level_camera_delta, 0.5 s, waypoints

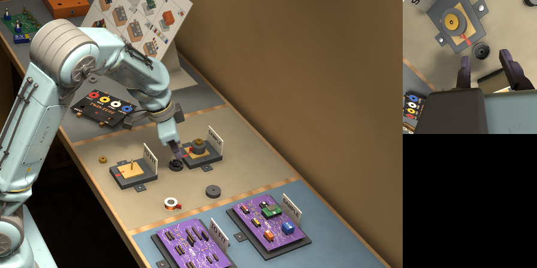R 27 994 1276, 39 92 5, 14 -1 -99, 45. Camera 1057, 5 60 80, 100 -9 0

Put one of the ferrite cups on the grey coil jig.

R500546497500499500500
